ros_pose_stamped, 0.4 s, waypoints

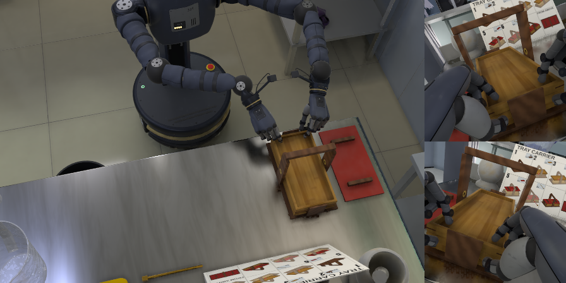R 757 133 910, 41 39 -83, 91 -13 39, 16, tips 15 25 125, 15 68 125, 7 44 71, -10 41 63, -22 40 58. L 769 228 911, 30 -45 -84, -91 12 -39, 16, tips 15 -25 124, 15 -69 126, 7 -44 71, -10 -41 63, -22 -40 58. Base. Camera 1462 -403 2396, -45 18 -87, 35 94 1
right_pose: {position: {x: 0.7566, y: 0.1325, z: 0.9099}, orientation: {x: 0.691, y: 0.661, z: 0.293, w: 0.002}}
right_gripper: {position: 0.0156}
right_thumb: {thumb_x: 0.0146, thumb_y: 0.0255, thumb_z: 0.1246}
right_index: {index_x: 0.0150, index_y: 0.0682, index_z: 0.1252}
right_middle: {middle_x: 0.0065, middle_y: 0.0440, middle_z: 0.0712}
right_ring: {ring_x: -0.0102, ring_y: 0.0410, ring_z: 0.0631}
right_little: {little_x: -0.0220, little_y: 0.0399, little_z: 0.0578}
left_pose: {position: {x: 0.7694, y: 0.2277, z: 0.9108}, orientation: {x: 0.600, y: -0.749, z: 0.280, w: 0.027}}
left_gripper: {position: 0.0164}
left_thumb: {thumb_x: 0.0149, thumb_y: -0.0249, thumb_z: 0.1238}
left_index: {index_x: 0.0150, index_y: -0.0686, index_z: 0.1257}
left_middle: {middle_x: 0.0065, middle_y: -0.0440, middle_z: 0.0713}
left_ring: {ring_x: -0.0099, ring_y: -0.0407, ring_z: 0.0626}
left_little: {little_x: -0.0219, little_y: -0.0397, little_z: 0.0576}
base: {forward: 0.0000, left: 0.0000, turn_left: 0.000}

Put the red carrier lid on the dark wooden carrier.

right_pose: {position: {x: 0.7421, y: 0.1345, z: 0.9514}, orientation: {x: 0.708, y: 0.654, z: 0.265, w: -0.023}}
right_gripper: {position: 0.0150}
right_thumb: {thumb_x: 0.0147, thumb_y: 0.0258, thumb_z: 0.1247}
right_index: {index_x: 0.0152, index_y: 0.0683, index_z: 0.1254}
right_middle: {middle_x: 0.0066, middle_y: 0.0439, middle_z: 0.0745}
right_ring: {ring_x: -0.0102, ring_y: 0.0410, ring_z: 0.0656}
right_little: {little_x: -0.0209, little_y: 0.0397, little_z: 0.0591}
left_pose: {position: {x: 0.7526, y: 0.2274, z: 0.9530}, orientation: {x: 0.602, y: -0.753, z: 0.253, w: 0.075}}
left_gripper: {position: 0.0163}
left_thumb: {thumb_x: 0.0154, thumb_y: -0.0249, thumb_z: 0.1238}
left_index: {index_x: 0.0149, index_y: -0.0680, index_z: 0.1257}
left_middle: {middle_x: 0.0066, middle_y: -0.0440, middle_z: 0.0746}
left_ring: {ring_x: -0.0099, ring_y: -0.0406, ring_z: 0.0652}
left_little: {little_x: -0.0209, little_y: -0.0396, little_z: 0.0589}
